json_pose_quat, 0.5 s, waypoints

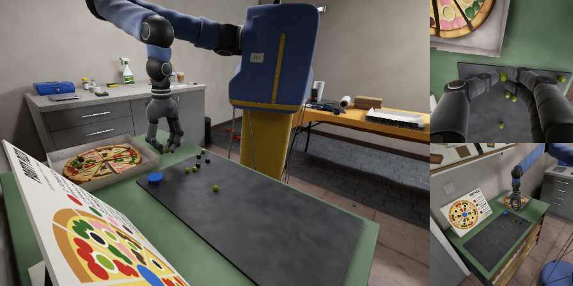R 655 -255 87, 1 0 -100, -94 35 -1, 9, tips 0 -16 176, 15 15 178, -15 16 178. Base. Camera 1193 135 394, -85 -32 -41, -36 93 2
{"arm": {"position": [0.655, -0.255, 0.087], "rotation": [0.005, -0.572, 0.820, -0.004], "gripper": 0.009, "thumb": [0.000, -0.016, 0.176], "index": [0.015, 0.015, 0.178], "middle": [-0.015, 0.016, 0.178]}, "base": [0.000, 0.000, 0.000]}

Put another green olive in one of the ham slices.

{"arm": {"position": [0.689, -0.445, 0.092], "rotation": [0.003, -0.533, 0.846, -0.006], "gripper": 0.008, "thumb": [0.000, -0.015, 0.175], "index": [0.015, 0.015, 0.177]}, "base": [0.000, 0.000, 0.001]}
